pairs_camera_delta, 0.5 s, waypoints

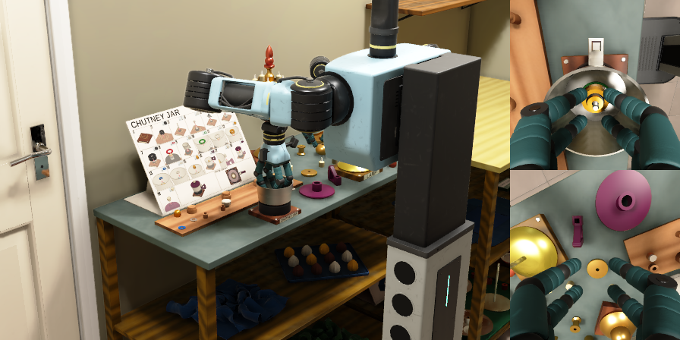R 195 -91 2321, 1 93 36, -91 15 -38, 30, tips 18 -23 131, 19 23 131, -19 23 131, -19 -23 131. L 52 49 2101, 0 93 36, 69 26 -67, 17, tips 18 17 131, 19 -16 131, -19 -17 131, -19 16 131. Base. Camera 887, -1 -93 -36

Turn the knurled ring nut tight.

R: position x=+0 y=+0 z=+0 rotation rx=+0.0 ry=-0.5 rz=+0.1 grip=-1 index index_x=+0 index_y=+0 index_z=+0 middle middle_x=+0 middle_y=+0 middle_z=+0 ring ring_x=+0 ring_y=+1 ring_z=+0 | L: position x=+3 y=-2 z=-2 rotation rx=+0.0 ry=-45.4 rz=-17.7 grip=-1 thumb thumb_x=+0 thumb_y=+0 thumb_z=+0 index index_x=+0 index_y=+0 index_z=+0 middle middle_x=+0 middle_y=+1 middle_z=+0 ring ring_x=+0 ring_y=+0 ring_z=+0 | base forward=+0 left=+0 turn_left=+0.0
